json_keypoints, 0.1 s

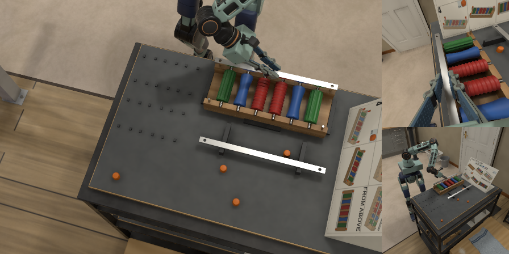R 398 330 117, -8 72 -69, 99 11 1, 17. Camera 1131 452 1485, -32 -19 -93, -39 92 -6
{"arm": {"points": [407.5, 243.3, 199.9, 379.5, 327.8, 117.3, 416.3, 332.0, 117.5]}}

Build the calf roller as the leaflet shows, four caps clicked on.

{"arm": {"points": [408.3, 242.6, 198.3, 384.9, 327.8, 115.9, 412.6, 331.0, 116.0]}}
